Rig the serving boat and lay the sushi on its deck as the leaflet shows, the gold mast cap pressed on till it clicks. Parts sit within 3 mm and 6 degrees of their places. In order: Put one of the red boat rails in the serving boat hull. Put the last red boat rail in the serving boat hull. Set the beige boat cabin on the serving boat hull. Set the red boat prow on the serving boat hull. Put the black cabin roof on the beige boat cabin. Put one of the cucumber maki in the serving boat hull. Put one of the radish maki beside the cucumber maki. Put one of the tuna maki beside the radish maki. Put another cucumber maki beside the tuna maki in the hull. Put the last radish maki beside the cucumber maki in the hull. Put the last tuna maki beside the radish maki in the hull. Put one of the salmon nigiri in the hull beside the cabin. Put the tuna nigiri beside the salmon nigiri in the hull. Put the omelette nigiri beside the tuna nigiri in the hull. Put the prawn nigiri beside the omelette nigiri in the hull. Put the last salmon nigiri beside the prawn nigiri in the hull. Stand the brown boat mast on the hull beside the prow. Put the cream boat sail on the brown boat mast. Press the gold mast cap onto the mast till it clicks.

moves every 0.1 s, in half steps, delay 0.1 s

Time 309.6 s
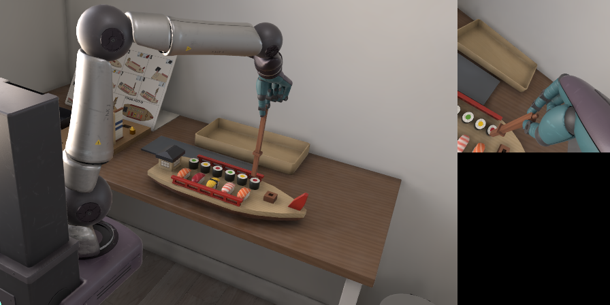C526 R542602521500600500543500590001t516535624i516557626m506545563r490543556l478542551e456545456

R545534444
R523528469
hold
hold
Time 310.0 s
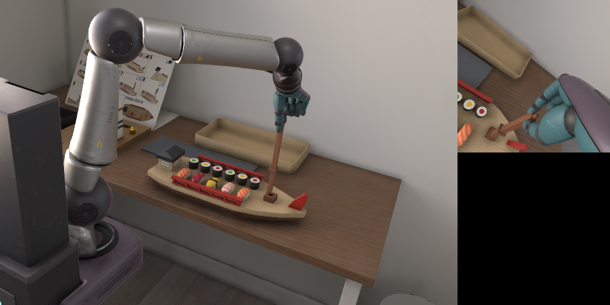C526 R550607513500600500543500590001t516535624i516557626m506545563r490543556l478542551e459545456

hold
hold
hold
hold
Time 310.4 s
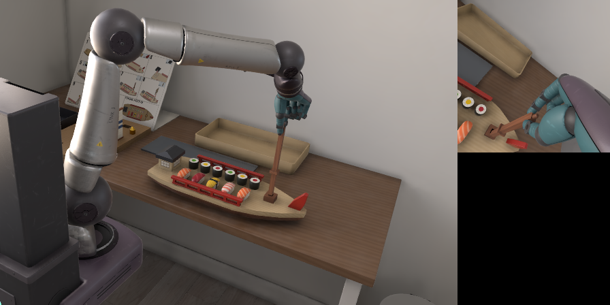C526 R550608513500600500543500590001t516535624i516557626m506545563r490543556l478542551e459545456

hold
R496498498
hold
hold
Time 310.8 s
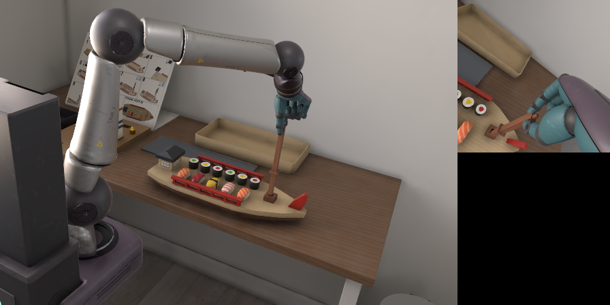C526 R550607513500600500543500590001t516535624i516557626m506545563r490543556l478542551e459545456

hold
hold
Ri502489496l501499501
hold
hold
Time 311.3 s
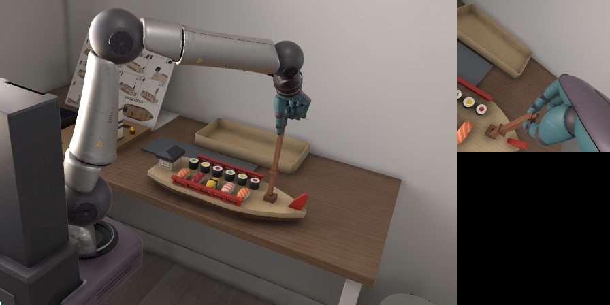C526 R549607512500600500543500590001t516535624i517557626m506545563r490543556l478541552e459545456

Rl501499501
hold
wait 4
R500500500502504498500
R500500502504506496500
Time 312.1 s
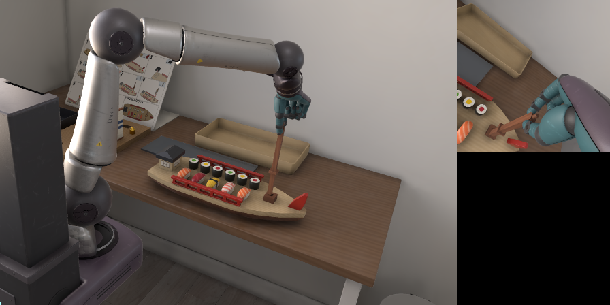C526 R550607512500600500543500590001t516535624i517557626m506545563r490543556l479540552e459545456

R500500502504506496500
hold
hold
hold
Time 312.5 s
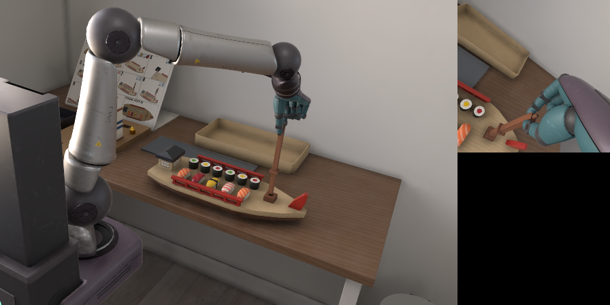C526 R550608513502600502545497589001t516535624i517557626m506545563r490543556l479540552e458545455

R498498498
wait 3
R498502498500500498500
R498506498
R498510500
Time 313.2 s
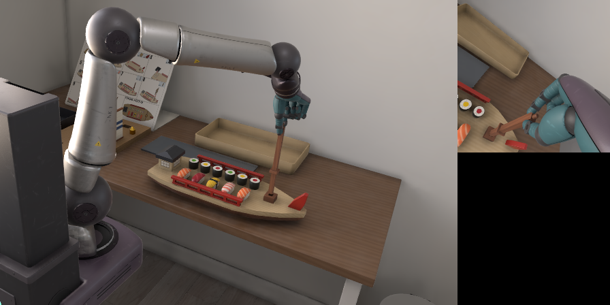C526 R550608513502600502546497589001t516535624i517557626m506545563r490543556l479540552e457545455

R498512500
R500512500
R500512498
R500512498
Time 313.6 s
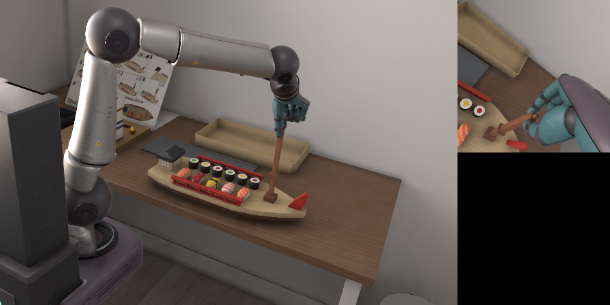C526 R550610513502600502545497589001t516535624i517557626m506545563r490543556l479540552e457545455

R498514498
R498514498
R498514498
R500514498
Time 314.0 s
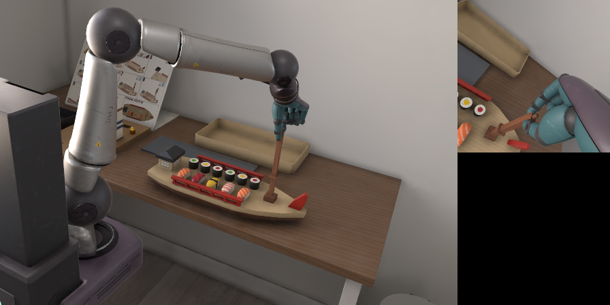C526 R550612513502600502545497589001t516535624i517557626m506545563r490543556l479540552e458545455

R500514498
R500514500
R498514500
R498514500
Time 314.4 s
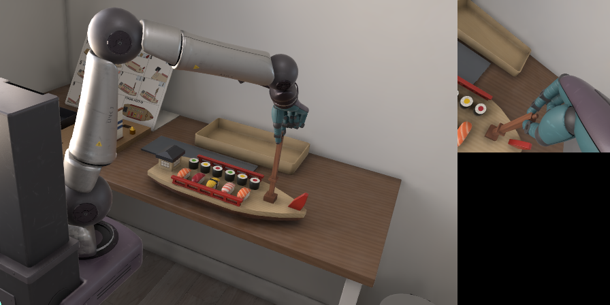C526 R550614513503600502546497589001t516535624i517557626m506545563r490543556l479540552e458545456

R498514498
R498514498
hold
hold
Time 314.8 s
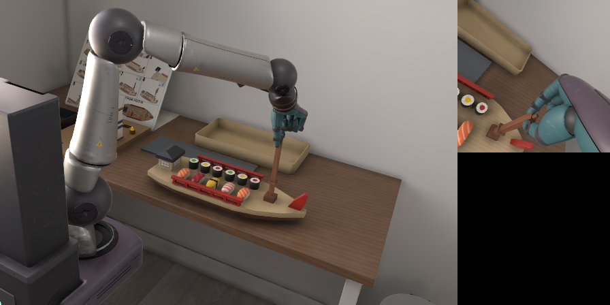C526 R550617513503600502546497589001t516535624i517557626m506545563r490543556l479540552e459545456

hold
Rt501508498i501492497l500499501
Rt500503499i500497499
Rt500499500i500501500l500501500
Rt500497500i500503500l500501500
Rt500495500i500505500
Rt500491500i499511500m500498504r500498503l500500502
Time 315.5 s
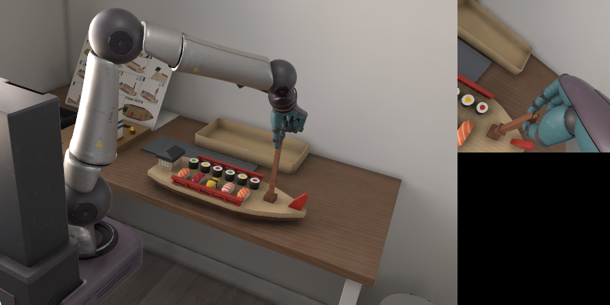C526 R550617513502600502545497589006t516532624i517560625m506545563r490543556l478541553e459545456

Rt500494500i499508500m500499504r500499503l500500503
Rt500497500i499505500m500500506r500498507l500499503
Rm500500506r500500504
Rm500500502r500500504l500500502
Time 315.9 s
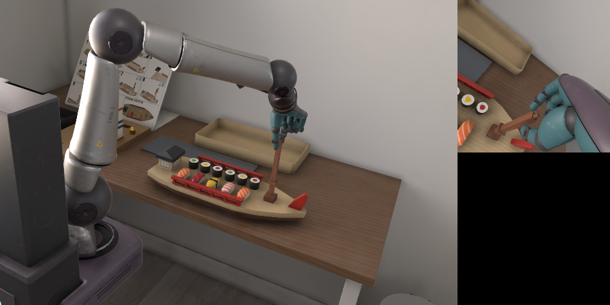C526 R550617513502600502545497589015t515526624i516568626m507544569r490541562l478540556e459545456

Rm500500502r500500502l501500502
Rm500500502r500500502
Rl501500502
Rm500500502r500499501
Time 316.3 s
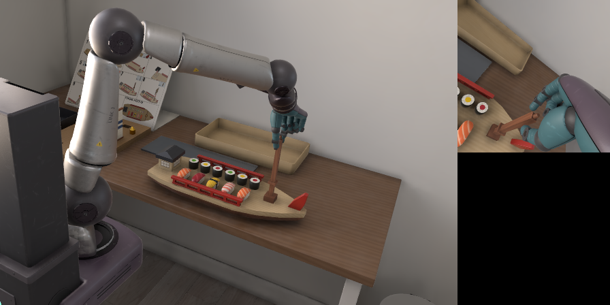C526 R550617513503600502545497589015t515526624i516568626m507544572r490541564l479540558e459545456

Rm500500502r500499501
Rr500499501l500499501
Rm500500502
hold
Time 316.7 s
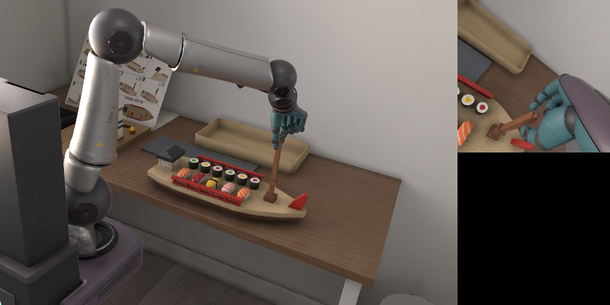C526 R550617513503600502545497589015t515526624i516568626m507544574r490540566l479539559e459545456

hold
R500490498
R500476498
R500458498
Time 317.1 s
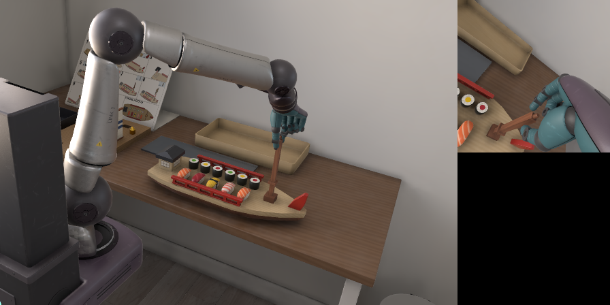C526 R550616513502600502545497589015t515526624i516568626m507544574r490540566l479539559e458545456

R498444500
R487438515502506502500
R474438543502516502500
R455454574504526506500
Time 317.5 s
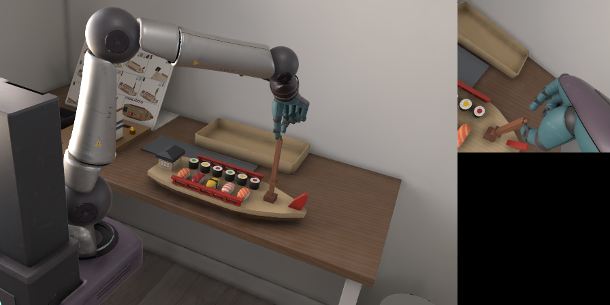C526 R548608515502600503548497588015t515526624i516568626m507544574r490540566l479539559e456545455

R439476601504534506500
R427500617504538506500
R422514625506540506500
R420520627506542506500
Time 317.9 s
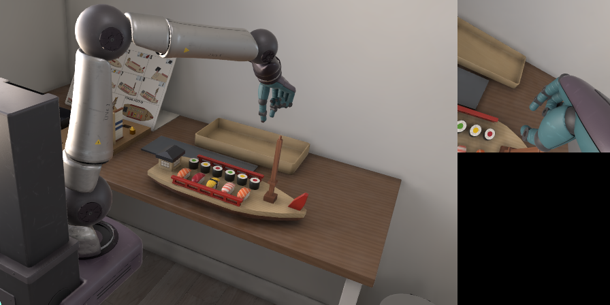C526 R538605531499600504563498577015t515526624i516568626m507544574r490540566l479539559e452544456

R420522627508542506500
R420524625508542506500
R417524622508542506500
R411524618508542504500
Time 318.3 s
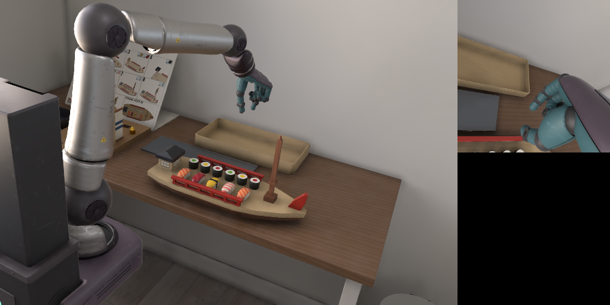C526 R526609551497600507579498562015t515526624i516568626m507544574r490540566l479539559e451545461

R405524614508542504500
R395524605510542504500
R390524597510542504500
R380524587510542504500
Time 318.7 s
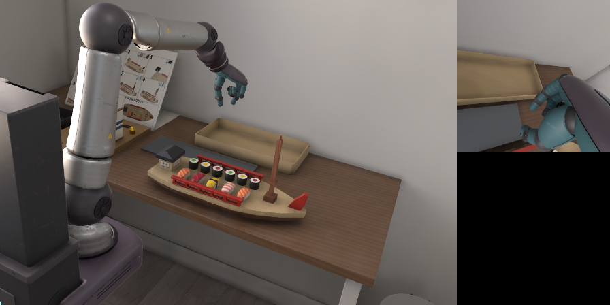C526 R511613568496599512590498543015t515526624i516568626m507544574r490540566l479539559e451546469

R374526577510542502500
R367526564510542502500
R361526554510542502500
R356526542510542502500
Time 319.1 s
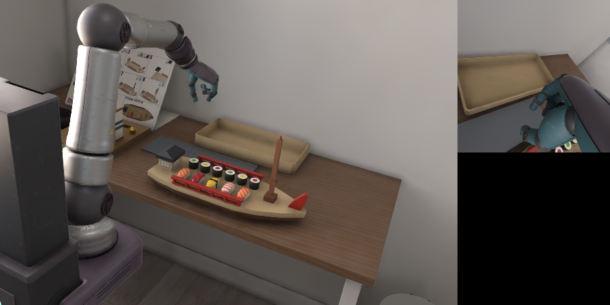C526 R491618579498598517598498522015t515526624i516568626m507544574r490540566l479539559e447548477

R354526532510542502500
R353524522510542502500
R351524511508542502500
R350524505508542500500e458522546
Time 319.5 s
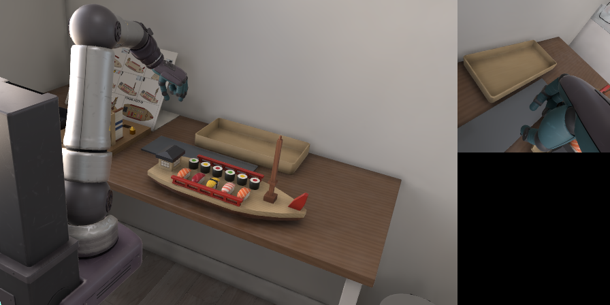C526 R468622584501597522600499500015t515526624i516568626m507544574r490540566l479539559e440550484

R348524501508542500500
R348524501510540500500
R348526499510540500500
R352530499508540498500
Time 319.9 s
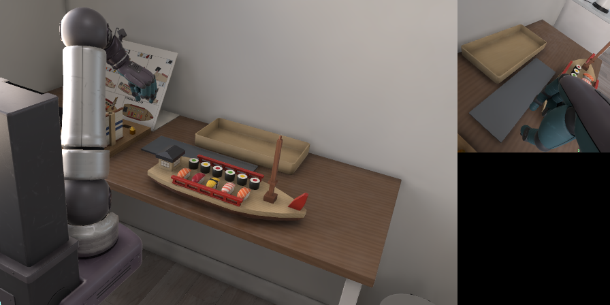C526 R445625585507596526598499478015t515526624i516568626m507544574r490540566l479539559e432554491

R360538500508540498500
R386546499506534498500
R418550498504524498500
R454540496
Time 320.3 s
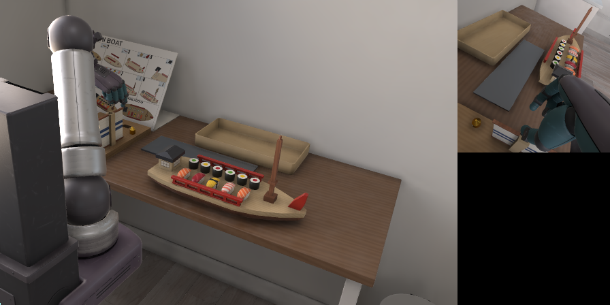C526 R426632585513595528592499460015t515526624i516568626m507544574r490540566l479539559e423561499

R478524497502506500500
hold
hold
hold
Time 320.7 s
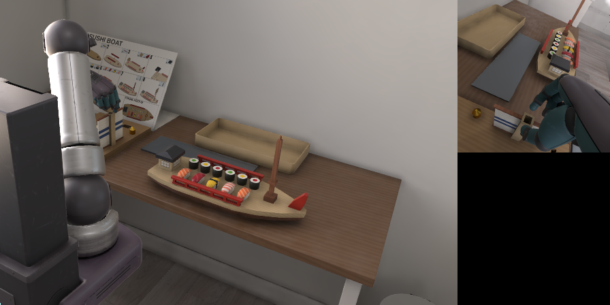C526 R423635585514595528590499457015t515526624i516568626m507544574r490540566l479539559e421563501

hold
hold
hold
R504498496
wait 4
Rt500496500i500504500
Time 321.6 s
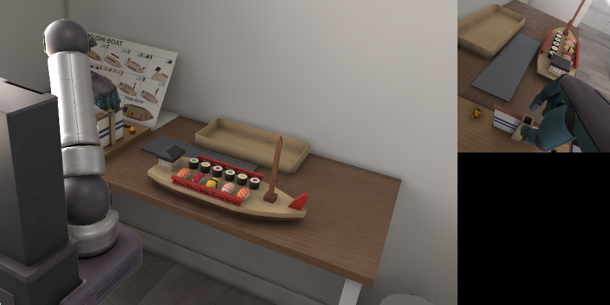C526 R423635585514595528590499457015t515526624i516568626m507544574r490540566l479539559e421563501

hold
hold
hold
R500502498
R500512498
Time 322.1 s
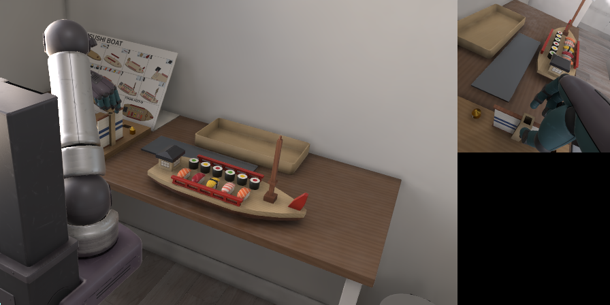C526 R423635585514595528590499457020t515522624i516571626m507544574r490540566l479539559e421563501

R500522498
R500528498
R502528498
hold
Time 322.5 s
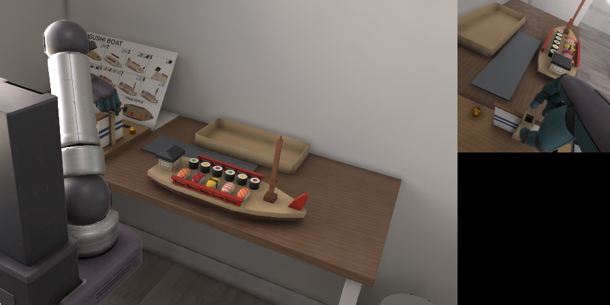C526 R423639585514595528590499457021t515522624i516572626m507544574r490540566l479539559e420564502

R502510496
hold
hold
hold
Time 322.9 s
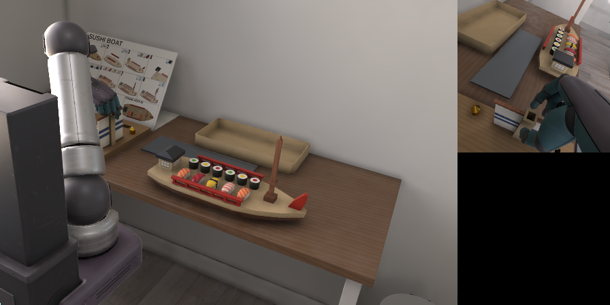C526 R424641585514595528590499457021t515522624i516572626m507544574r490540566l479539559e420564502

R500498498t500502500i500498500
Rt500506500i500495500
hold
Ri500495500
Rt500504500i500494500
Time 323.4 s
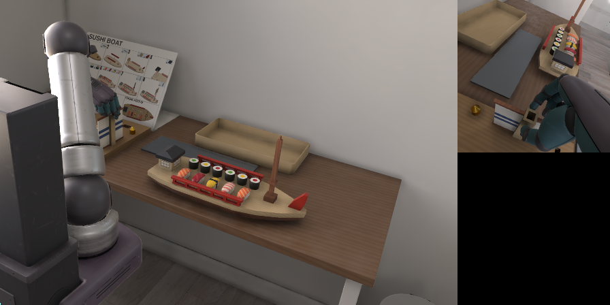C526 R423641585514595528590499457013t515527624i516567626m507544574r490540566l479539559e420564502

Rt500504500i500494500
Ri500494500
Rt499500500i500497499
Rt500506498i501493497m500500499r500500499l500500499
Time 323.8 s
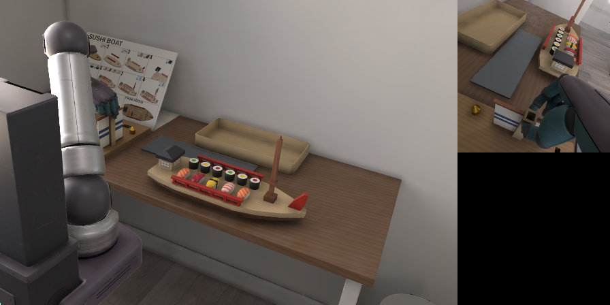C526 R423641585514595528590499457009t515529625i515562626m507544574r490540566l479539559e420564502

Rt501512497i502488496m500500497r500500497l501500497
Rt501515495i502487495
R500488498i502487496m500500497r500500497l501501497
R500474498t501515496m500500497r500500497l501501497
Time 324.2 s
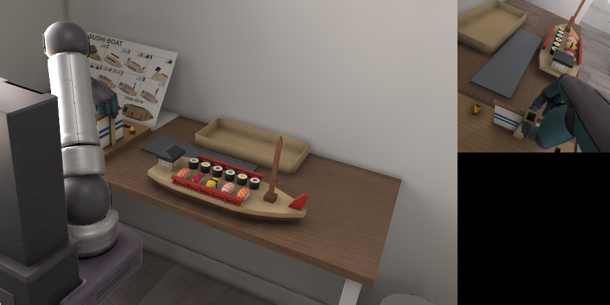C526 R423641585514595528590499457007t515530624i516561625m507544572r490540563l479539557e420564502

R500456498m500500497
R502442496t502514496m500500497r500500497l500500498
R516428491i502486496m500500497r500500497l500500498
R541414482
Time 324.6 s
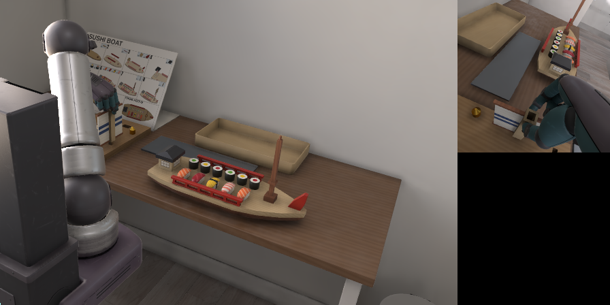C526 R423634585514595528590499457007t515531624i516561625m507544568r491540560l479540554e421562500

R573414471m500500497r500501498l500501498
R604420459
R622434451i502486495m500500497
R635442446r499501499l500501499
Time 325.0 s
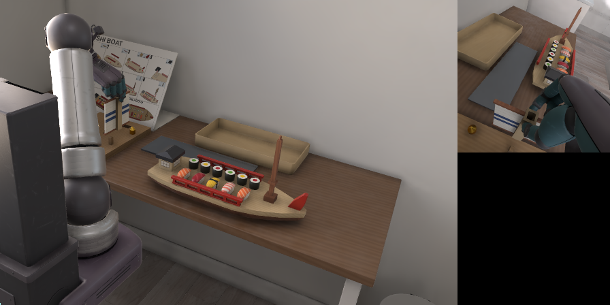C526 R434622581514595528590499457007t515531624i515561626m507544565r491541557l479541552e427555492

R639448444
R639450444
R639452442t501514496m500501499r500501499
R639450440
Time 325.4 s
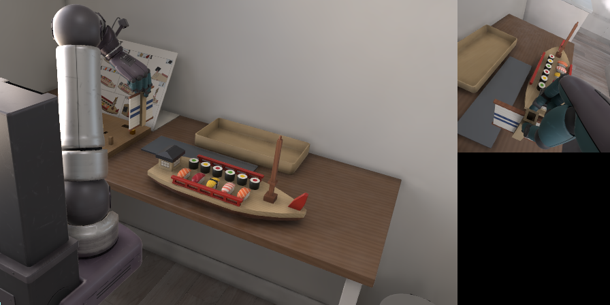C526 R455614573514595528591500458007t515530624i515561625m507544564r490541557l478542551e435549481

R639450438
R637450434
R635450430
R631450426
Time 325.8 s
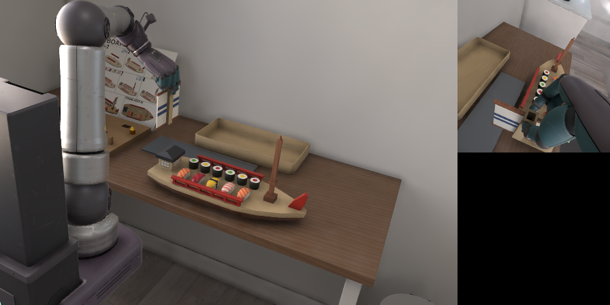C526 R477607564514595528591500458008t515531624i515561625m507545563r490542556l478542551e440546470

R630450424
R628450420
R626450417
R626450413
